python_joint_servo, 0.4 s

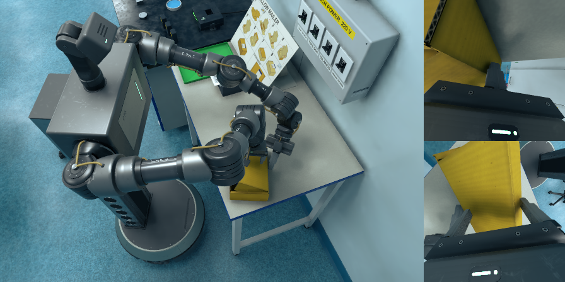R joints 100 -3 -115 83 -66 18 84, 508 -13 1014, -9 -1 -100, -100 -3 9, 106. L joints 77 0 -112 31 -49 57 25, 610 -2 946, -27 -68 -68, 93 -38 1, 0. Torso joints 849. Base. Camera 484 -594 2121, -9 51 -86, 99 9 -5
right.servo_j([1.737, -0.044, -2.015, 1.443, -1.158, 0.309, 1.462])
right.gripper.move(0.106)
left.servo_j([1.348, -0.006, -1.956, 0.535, -0.848, 0.989, 0.438])
left.gripper.move(0.000)
torso.move(0.849)
base.move(0.000, 0.000, 0.000)

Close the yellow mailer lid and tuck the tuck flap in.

right.servo_j([1.703, -0.056, -2.038, 1.407, -1.140, 0.279, 1.443])
right.gripper.move(0.105)
left.servo_j([1.348, -0.010, -1.962, 0.530, -0.844, 0.996, 0.440])
